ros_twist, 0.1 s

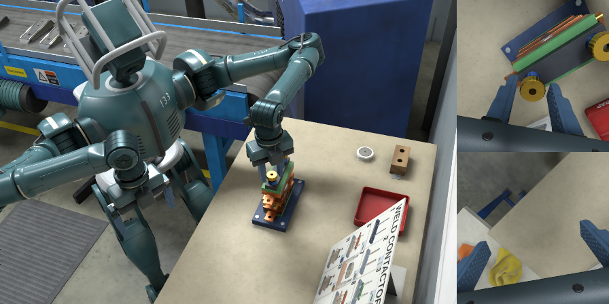R 385 -158 277, 0 0 -100, 0 100 0, 110. L 397 189 173, 0 0 -100, 28 96 0, 37. Base. Camera 1063 -327 1076, -62 37 -69, 59 80 -11

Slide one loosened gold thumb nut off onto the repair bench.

right_twist: {linear: {x: 0.000, y: 0.000, z: 0.000}, angular: {x: 0.00, y: 0.00, z: 0.00}}
right_gripper: {position: 0.110}
left_twist: {linear: {x: -0.004, y: -0.005, z: 0.000}, angular: {x: -0.03, y: -0.03, z: -0.39}}
left_gripper: {position: 0.000}
cmd_vel: {linear: {x: 0.000, y: 0.000}, angular: {z: 0.00}}
